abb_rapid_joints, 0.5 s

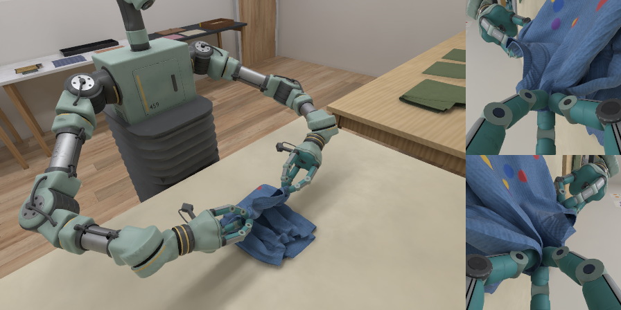R joints 57 41 -59 78 147 -62 -27, 596 -100 105, 18 94 -30, 54 16 83, 3, tips 0 -14 145, 7 0 147, -7 0 147. L joints 60 38 -63 78 146 -56 -28, 600 63 105, 17 -94 -30, -53 16 -83, 3, tips 0 14 144, 8 3 147, -6 0 148. Torso joints 282. Base. Camera 899 -369 601, -62 51 -59, 68 73 -8
T_ROB_R: MoveAbsJ [57.1,40.8,-58.8,77.9,147.1,-61.7,-26.8], vmax, fine, tool0;
T_ROB_R: g_MoveTo 2.9;
T_ROB_R: Set_thumb [0.0,-14.3,144.8];
T_ROB_R: Set_index [7.0,0.2,147.5];
T_ROB_R: Set_middle [-7.0,-0.3,147.2];
T_ROB_L: MoveAbsJ [59.6,37.9,-63.4,78.3,145.7,-56.0,-27.5], vmax, fine, tool0;
T_ROB_L: g_MoveTo 3.1;
T_ROB_L: Set_thumb [0.0,14.0,143.7];
T_ROB_L: Set_index [8.3,2.5,147.3];
T_ROB_L: Set_middle [-6.1,0.0,147.6];
Set_torso [281.7];
Set_base [0.0,0.0,0.0];

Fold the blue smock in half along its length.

T_ROB_R: MoveAbsJ [54.0,36.1,-52.9,69.1,146.8,-65.5,-13.0], vmax, fine, tool0;
T_ROB_R: g_MoveTo 23.5;
T_ROB_R: Set_thumb [0.0,4.5,134.1];
T_ROB_R: Set_index [-23.6,-14.0,121.8];
T_ROB_R: Set_middle [24.5,-14.0,122.0];
T_ROB_L: MoveAbsJ [56.1,33.8,-57.6,70.1,145.6,-59.7,-13.8], vmax, fine, tool0;
T_ROB_L: g_MoveTo 21.9;
T_ROB_L: Set_thumb [0.0,-1.1,135.6];
T_ROB_L: Set_index [-24.0,14.0,122.0];
T_ROB_L: Set_middle [24.2,13.9,122.7];
